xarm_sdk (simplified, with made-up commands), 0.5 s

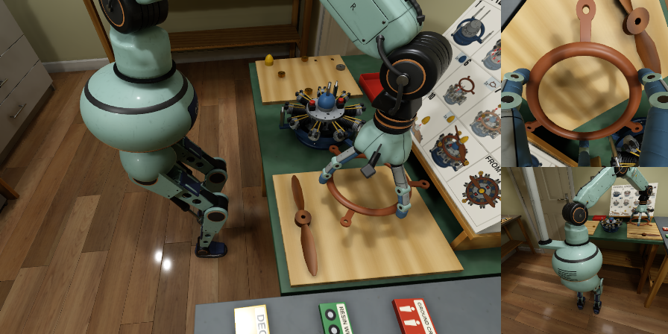R 445 -415 881, 0 0 -100, -37 93 0, 142, tips 0 -89 142, 76 44 142, -77 43 142. Base. Camera 194 -765 1342, 3 67 -74, 100 -8 -4
arm.set_servo_cartesian([445.3, -415.0, 881.1, -180.0, -0.2, -158.4])
arm.set_gripper_position(850)
arm.move_thumb(0.0, -89.0, 141.6)
arm.move_index(76.5, 43.7, 142.3)
arm.move_middle(-76.5, 43.3, 142.2)
base.move(0.0, 0.0, 0.0)

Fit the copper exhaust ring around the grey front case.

arm.set_servo_cartesian([434.1, -295.4, 971.2, -180.1, -0.2, -183.4])
arm.move_thumb(0.0, -70.9, 147.7)
arm.move_index(48.5, 28.4, 150.4)
arm.move_middle(-50.2, 28.9, 150.4)
base.move(0.0, -0.2, 0.0)
